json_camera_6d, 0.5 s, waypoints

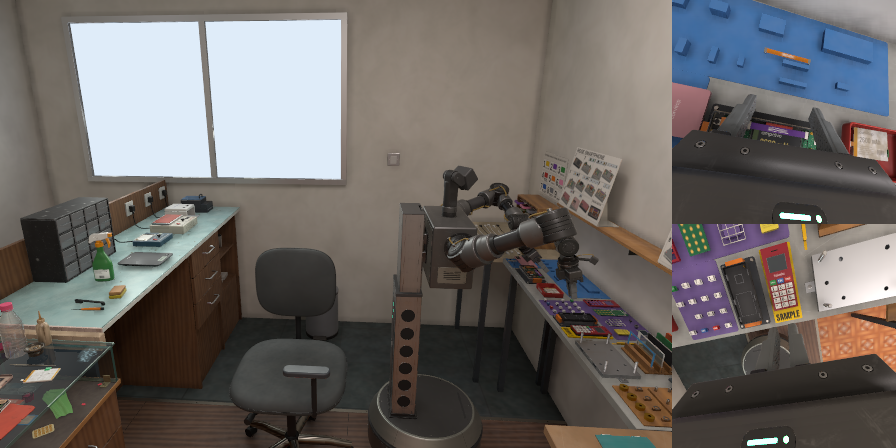R 899 268 1668, 26 93 27, -7 29 -95, 13. L 1039 215 2203, 68 72 16, -7 29 -96, 72. Base. Camera 1754, 0 -96 -29
{"right": {"position": [0.899, 0.268, 1.668], "rotation": [0.964, -0.224, -0.142, -0.073, 0.294, -0.953], "gripper": 0.013}, "left": {"position": [1.039, 0.215, 2.203], "rotation": [0.733, -0.634, -0.247, -0.075, 0.285, -0.956], "gripper": 0.072}, "base": [0.000, 0.000, 0.000]}

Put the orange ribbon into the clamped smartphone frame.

{"right": {"position": [0.900, 0.268, 1.669], "rotation": [0.964, -0.223, -0.142, -0.073, 0.294, -0.953], "gripper": 0.013}, "left": {"position": [1.140, 0.220, 2.200], "rotation": [0.841, -0.493, -0.220, -0.082, 0.286, -0.955], "gripper": 0.097}, "base": [0.000, 0.000, 0.000]}
